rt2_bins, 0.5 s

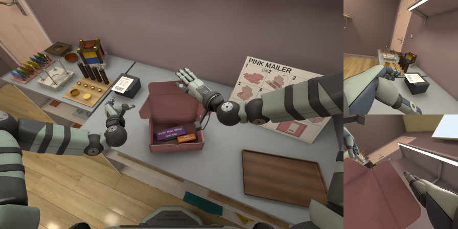R 547 -59 262, 56 26 -78, 63 48 61, 24, tips 47 87 62, 22 120 81, 3 127 88, -15 122 82. L 562 210 184, 84 -33 -42, -37 -93 -1, 81, tips 13 11 103, 18 -89 104, 3 -90 105, -10 -90 103. Base. Head 0 54. Camera 128 1 710, 58 0 -81, 0 -100 0

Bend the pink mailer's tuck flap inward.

0 128 128 122 128 128 128 180 127 128 128 128 128 128 128 128 128 128 129 127 128 128 128 128 128 128 0 128 128 128 128 128 128 128 128 128 128 128 128 128 128 128 128 128
